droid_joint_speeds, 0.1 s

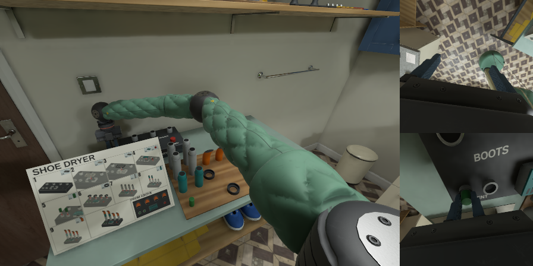R joints 87 21 -99 63 -79 87 -129, 946 -94 103, -19 3 -98, -17 -99 0, 21. L joints 20 117 -7 103 118 -98 8, 527 693 539, 0 0 -100, 0 -100 0, 110. Torso joints 680. Base. Head -35 33. Camera 135 -47 660, 68 -49 -54, -58 -81 1

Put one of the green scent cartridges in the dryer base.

[0.00, 0.00, 0.00, 0.00, 0.00, 0.00, 0.00, 0.69, 0.00, 0.00, 0.00, 0.00, 0.00, 0.00, 0.00, 0.00, 0.000, 0.000, 0.000, 0.00, 0.00, 0.00]
